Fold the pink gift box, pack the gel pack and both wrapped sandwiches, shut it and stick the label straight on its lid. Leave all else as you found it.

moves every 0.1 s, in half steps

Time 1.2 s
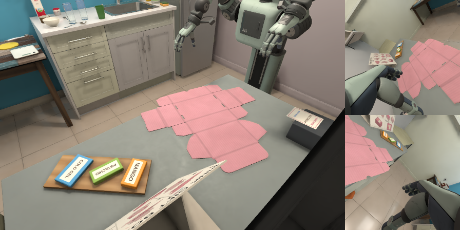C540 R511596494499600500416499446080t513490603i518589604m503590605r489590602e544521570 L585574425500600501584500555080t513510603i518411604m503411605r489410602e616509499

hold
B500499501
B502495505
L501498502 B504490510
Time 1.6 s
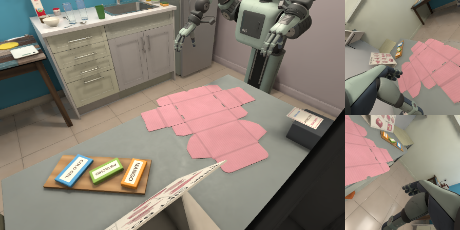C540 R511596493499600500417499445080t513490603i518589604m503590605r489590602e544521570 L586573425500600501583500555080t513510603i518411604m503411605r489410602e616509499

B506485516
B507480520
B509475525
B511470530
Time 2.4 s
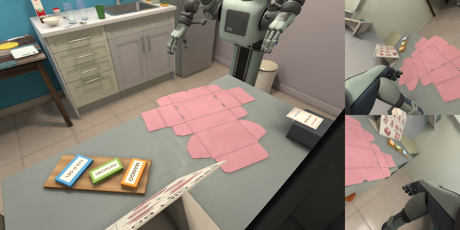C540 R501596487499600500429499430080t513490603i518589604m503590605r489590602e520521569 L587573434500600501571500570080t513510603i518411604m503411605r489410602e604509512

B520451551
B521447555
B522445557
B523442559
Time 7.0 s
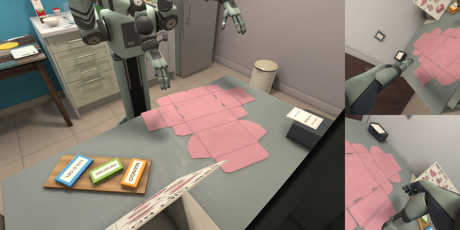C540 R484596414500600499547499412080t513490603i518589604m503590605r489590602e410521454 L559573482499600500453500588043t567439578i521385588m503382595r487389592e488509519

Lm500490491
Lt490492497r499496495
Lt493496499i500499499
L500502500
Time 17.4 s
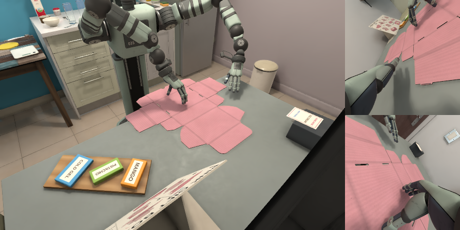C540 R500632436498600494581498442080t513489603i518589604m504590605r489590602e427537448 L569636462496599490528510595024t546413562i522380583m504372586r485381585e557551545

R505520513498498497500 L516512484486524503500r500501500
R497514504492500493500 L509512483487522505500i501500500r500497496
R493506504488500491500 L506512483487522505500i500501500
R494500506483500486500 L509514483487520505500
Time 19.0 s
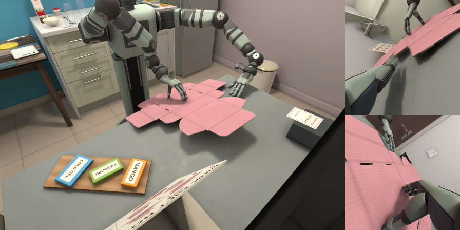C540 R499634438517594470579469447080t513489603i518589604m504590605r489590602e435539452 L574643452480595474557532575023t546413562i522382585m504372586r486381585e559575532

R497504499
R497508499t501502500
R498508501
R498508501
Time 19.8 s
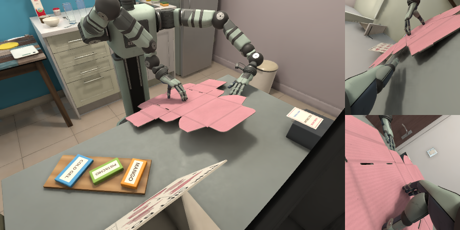C540 R499634438517594470579469447080t512490603i518589604m503591605r489590602e435540451 L574643452481595474557532575023t546413562i522383585m504372586r486381585e559575532

Rt502506502 L497500499498500501500
L493506495497500502500
Rm500497501 L484512488495500503500r500501500
Rt502506501 L471516477493500504500r499498497
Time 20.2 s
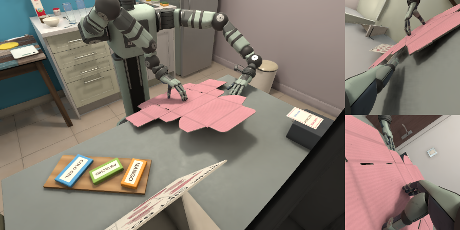C540 R499634438517594470579469447080t512489603i518589604m503590605r489590602e435540451 L571645451479593472557535574023t546413562i522382585m504372586r486382586e558577531

Rt502505501 L461516471494500506500
Rm501498500 L455510468496500505500
Rt502504500m501497500 L451504466
L448500465r500497496
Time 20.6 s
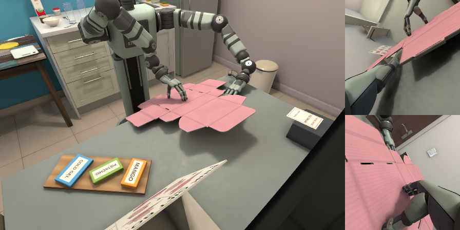C540 R499634438516594470579469447080t513490603i518589604m503591605r489590602e435539451 L561647443476592469556539573023t546413562i522382585m504372586r485381586e557579528

L449498467
R499508498500500500500t502504501 L452500467
R501508497503500501500m500496501 L458500471
R503508496507500505500m500495501 L469498478
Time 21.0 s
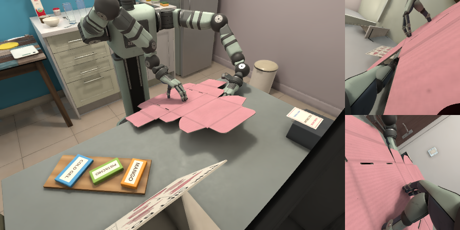C540 R499634438515595472579471446080t513489602i518589604m503590605r489590602e434539451 L552647436476592469556539573023t546413562i522382585m504372586r485381585e556576524

R503508496512500509500 L481498487498500501500i500501500
R503508494516502512500 L492500493i500498497
R503508494520502514500
R503510494522500515500 L498498497m500500501
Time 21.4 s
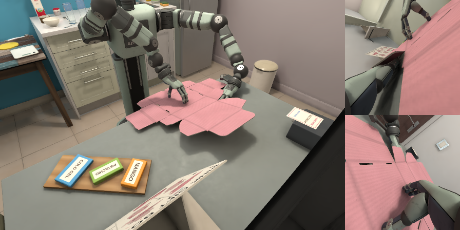C540 R500635437506599484581486443080t514491603i518589604m503588605r489590602e432538450 L550648435476592469555540573023t546413563i522383585m504372586r485381585e556577522

R502510495521496518500 L501496497497500499500i501497496
R499508494523490524500 L499494498t503500499m500499499r500501500
R499508494522484527500t500502500m501499502 Lr500498497
R497510490515472523500t499500500m501500502 L497490499497502504500t502499498m500497496
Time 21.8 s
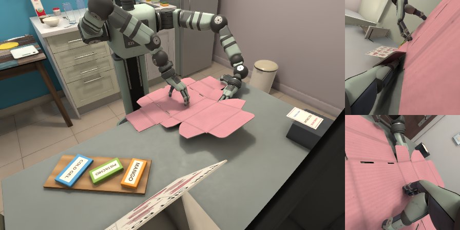C540 R501634435492600497586506449080t515493603i518589604m502585605r489590602e430538448 L551648435476592468556540573024t546414565i522382585m505372587r486382586e555577522

R495512487508460518500t498497500m501502502 L497488499t501499497m499498498
R494516485505450513500m502505502 L496486500m499498498
R491516484502448508500m502508501 L497484502497502502500t502497495m499499498
R491518484501446506500m502512501 L495484503t501496494
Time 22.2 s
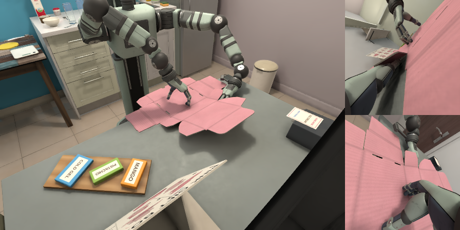C540 R501633431489599492598510483080t513490603i518589604m504579606r489590602e426539446 L551647435475591467556541572026t546415567i522382585m504371585r486381586e556578522

R491520484501446506500m501515500 L495486503497502504500t501496493
R492520482501446506500t500499500m501518499 L495484503498502505500t503496492m500499498
R492522482501446506500m500521499 L495484503498502505500m500499498
R490530483500452500500m499524498 L495484503496502505500t503496491
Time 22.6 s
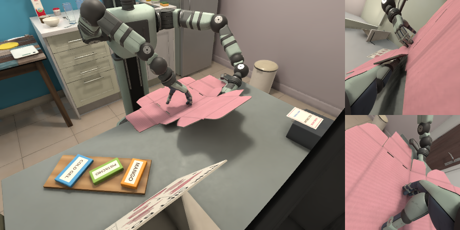C540 R501633427494599487597509522080t513489603i518589604m506579606r489590602e424542442 L550645435474590466557543570024t545414565i522382585m504373588r486381585e556577523

R490538487503462494500m499525497 L495486503496502505500t503497492i500501500
R492540491506476490500m498526496 L494486501t504496491i500498497
R493540495505486493500m498523495e491546475 L495492503500502504500m500498497
R495534498503494501500m498514496e501534486 L497496502t507500494
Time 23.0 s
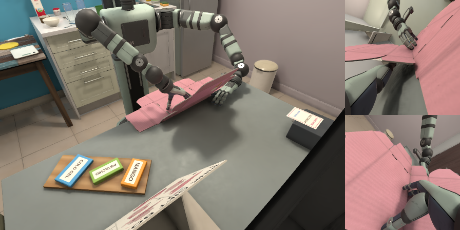C540 R501636425506599490592498538080t513487602i517589604m504605602r492589602e420549437 L549643435472589465556545569020t543410561i522383585m504373588r486381585e556577524

Rt500503501m499496501e510520497 Lt505500495
R494528497500500504500m500486503r497502500 Lt507501496
Rt499504501m500485503
Rt499505502m500490502r496502500 Lt509502498
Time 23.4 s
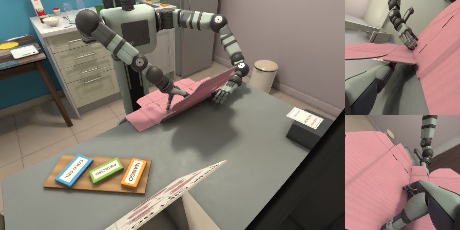C540 R501636425506599489592498539080t513486602i517589604m503596604r492588602e419549437 L549643435472589465556545569020t543410559i522382585m504373589r486381585e556578524

Ri502500500m500492502r496503499 L497502504
Rt499506502m500491502r495503499 L493500513497502502500t508502499
R492528498t499507502i502501500m501490502r495504499 L489496525494504506500t509503499
Rm501489503 L480494539492508509500t510504499
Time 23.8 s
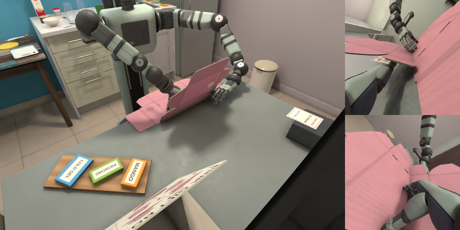C540 R501636425506599490592498539080t513486602i517589604m503595604r492588602e419549437 L548642437469588463556548568020t543410561i522382585m504373589r486381585e557577526

Rt499508503m501488503r494505499 L472492548488512511500t511504499r500501500
Rt499509503i503501500m501487503 L472494543489516509500t512505499r500498497
Rm502487503r493506499 L476498532494516506500t514506501
Rt500509503m502486503r493506499 L487504514498508501500
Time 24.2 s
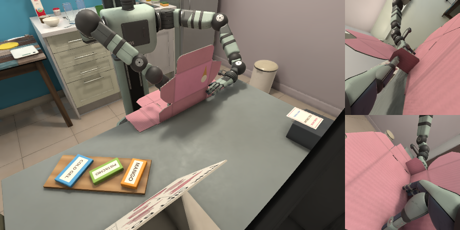C540 R500636425507599490592498539080t512487602i518589604m502593604r492588603e419549437 L543639445460582460558557558024t552414561i519382585m504373589r486381586e559578532

R494528494501502506500m503486503r492506498 L499506503503498496500i503497496
Rt500509503m503486503r492507498 L516508496511486491500t502502501e499480507
Rt500510503m503486503r491507498 L528510493519476485500t500501501i504497495e502464508
Rr491507498 L539512503525472479500t498500501i505497495e501452511
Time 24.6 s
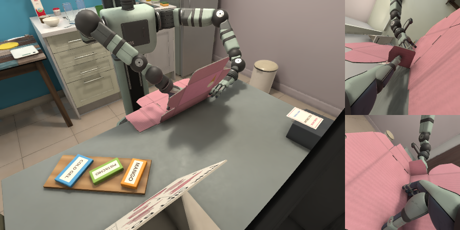C540 R501636425507599490592497539080t512488603i519590604m503590604r491589603e419550436 L547640444471588463554547570026t554416562i521382584m504373589r486381586e559574533

Rt500510503m502487503r490507497 L542512518529474479500t497499500i505497495e499448514
R494530497m502488503 L542510534529478482500t496498500i504497494
Rt500511503i499500500 L537506541523484485500t495497499i502497494
Rm500490503r501499500 L528504537518490487500t498498500i500497496
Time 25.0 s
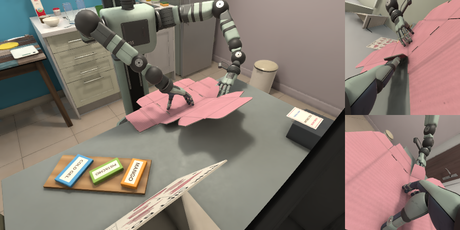C540 R501636425508599490592497539080t514488603i519590604m505587605r482595600e419550436 L556642452488597478547525585025t549414562i525380582m504373589r486381585e559563537

Rm499491504r505496502 L516502525512494493500t498499500i498498498
Ri499500500r506495502 L509502511t498499500
Rt498512503m499492503r505496501 L504502503502498499500
Rm498492503 L502502499t497499500i499499498
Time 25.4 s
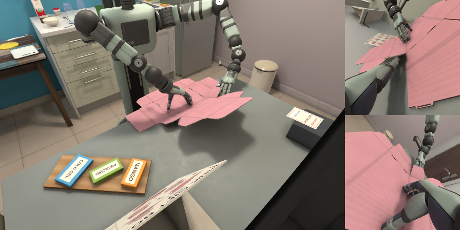C540 R501636425508599490592496539080t514489603i518590604m505588606r488590602e419550436 L558642454490598481545521587024t547413562i523378580m504373588r486381585e559561539

Lt499500500
Rm498493502
hold
Rt498512502m498494502 L503502496i500499498
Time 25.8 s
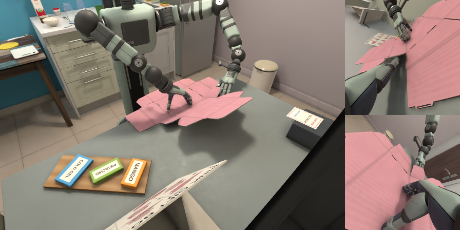C540 R501636425508599490592497539080t513489603i518590604m504588606r489590602e419550436 L558642454491598481545521587023t547413562i522380582m504373588r486381585e559561539

L503504494
Rm498495502 Li501499498
Rt499512503m498495502 L501502497
Rm497496502
Lr500501500
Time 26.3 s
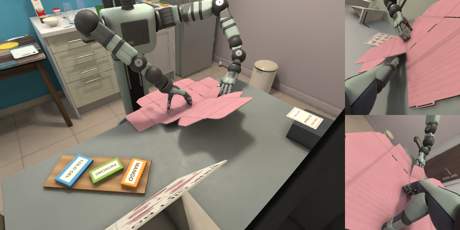C540 R500636425508599490592497539080t512489603i518590604m504588606r489590602e419550436 L558642454491598481545521587023t547413562i523381584m504373588r486381585e559561538

Lr499498497
Rm497497502 L496494505502498499500
L489486513503496498500
L480472521508494498500
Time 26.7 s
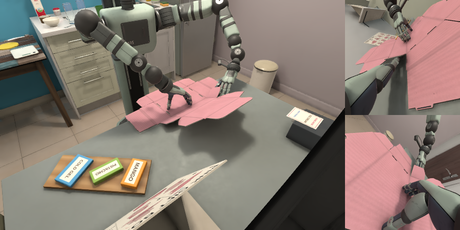C540 R500636425507599490592497539080t512490603i518590604m504588606r489590602e419550436 L557641455492598482544520587023t547413562i523381584m504373588r485381586e558559540

Rm497498502 L473462525511496496500r500497496
L467454519516504491500
L463450507521512488500i500499498
Rm497499501 L458452491527514487500i500498497
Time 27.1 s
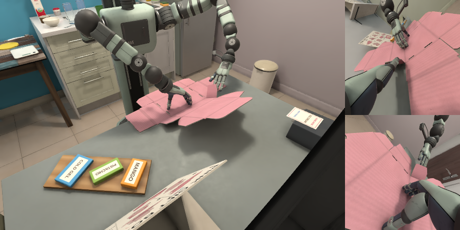C540 R500636425507599490592497539080t512490603i518590604m503588606r489590602e419550436 L550631460498600494547507588023t547413562i522382584m504373588r485381585e555548542

L453458478529512486500
Rt500511502 L448470465528506484500i501497495
Rt501511503m497500502 L447486459528498484500
L453506458526490485500i501498497
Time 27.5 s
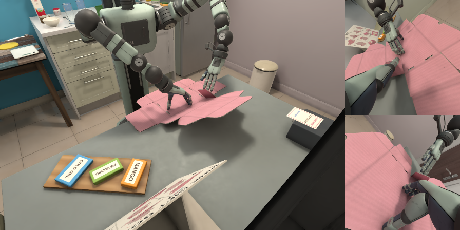C540 R500636425507599490592498539080t512490603i518590604m503588605r489590602e419549436 L540624455509598515550482585023t547413562i522381584m503373589r485381585e545536527

L460520458521488488500m502497496
Rt501509502m497500502 L472522467513490495500m502497496
L487516482508494498500m501497495
Rm497500501 L504502500502500499500m501497495r500501500
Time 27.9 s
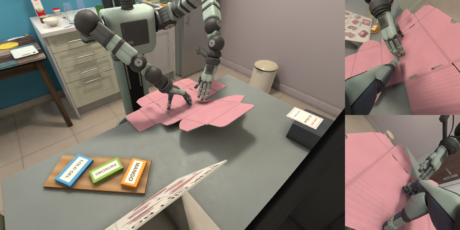C540 R500636425507599490592497539080t512491604i518590604m503589606r489590602e419549436 L533628449513595528542469586023t547413562i522382584m504373588r485381585e538536514

Rt501508502 L520488514497508502500m500497494r500498497
L540480530490514506500m500497495e532500553
L555480540486516508500m499498495
Rt501508502 L566496541485514511500m499498495
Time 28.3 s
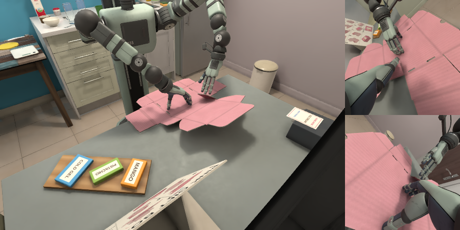C540 R500636425507599490592498539080t512491604i518590604m504589605r489590602e419549437 L540624454512597520550477583024t547413562i522382584m505371585r486381586e543535524

Rm497501501 L569516532484510512500m499500499
Rt502508502 L558526522487504510500m499500501
L539524512491502505500
Rt502508502 L519514505495500503500m500501502
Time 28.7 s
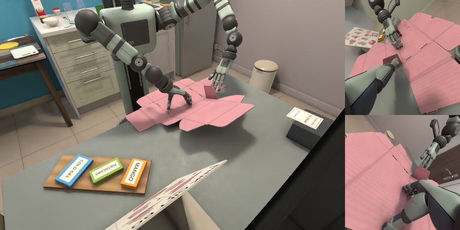C540 R500636425507599490592498539080t512490603i518590604m504589605r489590602e419549436 L552628460507599509555489582024t547413562i522382584m503370584r486381586e550541533

Rm497502501 L507506501
hold
Li500498497
Rm496503501 L500502500
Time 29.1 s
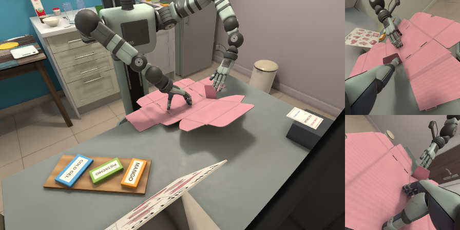C540 R500636425507599490592498539080t512490603i518590604m504589605r489590602e419549436 L553628460506599508555490583024t547413562i522382584m504371586r486381585e551542533

L495506512498500501500
L490510531495500503500
L484514557491500508500
Rm498501501 L477520577487500510500e522524596
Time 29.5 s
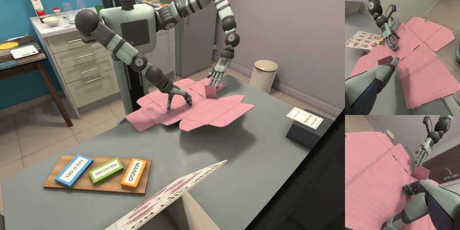C540 R500636425506599490592498539080t513490603i518590604m502591605r489590602e420549437 L550631469502600503555496583024t547413562i522382584m504371586r486381585e553543542

L473524586485500511500e519536611
Rt501508501m499500501 L470524590485500511500e511544618
Rt501507501 L474520576489500509500e503546606
L478518563491502508500e494536579
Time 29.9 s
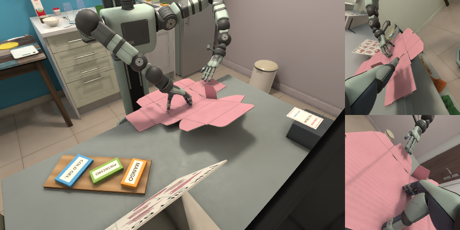C540 R500636425506599489592498539080t513490603i518590604m502591605r489590602e419549437 L544635487495600492555509583024t547413562i522382584m504371586r486381585e555552567

Rt501506501m500499501 L478518554492502507500e483484539
Rt501505501m500499502 L477522557489500509500e476442502
Rt501504500 L475528569487500510500r500501500e480448493
Rm500498502 L472542560484500512500r500498497e498492497
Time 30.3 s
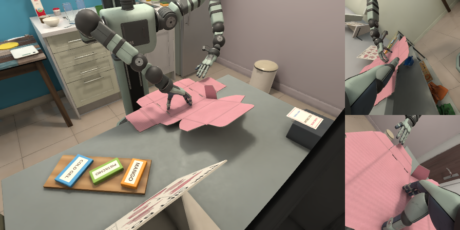C540 R500636425506599489592498539080t513490603i518590604m503592605r489590602e420549437 L538640501489598482555521581024t547413562i522382584m504371586r486382586e551545571

L468558541480500514500e517534493
Rt501504501m500497501 L466564521483500514500e526560490
L465562511485500513500e526570497
Rm500496501 L464546497487500510500e518564504
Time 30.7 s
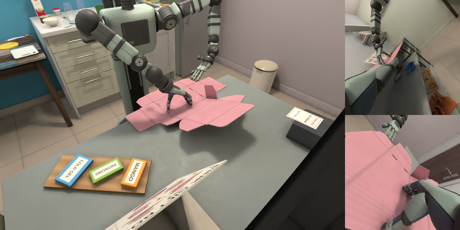C540 R501636425507599489592498539080t513489602i518590604m503590605r489590602e419549437 L530653505479593469552537577024t547413562i522381584m504371586r486381586e556556570

Rm500497502 L462526485491500505500
L467502477
L471486477503502498500
Rt500506501m501497502 L485468481509504495500
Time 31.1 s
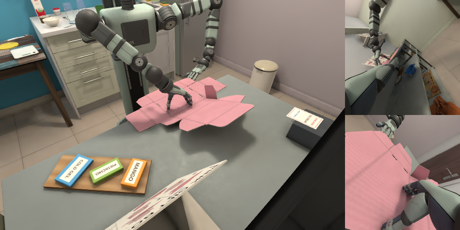C540 R501636425507599489592498538080t513489602i518590604m503591605r489590602e419549436 L523653501479592468552538576024t547413562i522381584m504371586r486381585e557562570

L498450488513504490500e488418454
L502438487518506487500e475392436
L498434485522508486500m500499499e458384425
Rm501496502 L490436478524508482500i500500499e442386425
